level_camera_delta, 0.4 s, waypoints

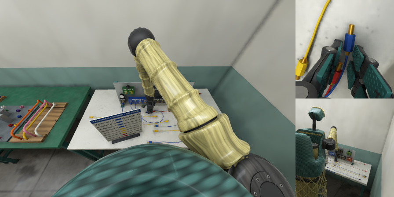R 21 856 575, 0 100 0, -19 0 98, 21. Base. Head -16 49. Camera 875, 0 75 66, 100 0 0

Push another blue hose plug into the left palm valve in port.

R498496499499498507480 B500500500
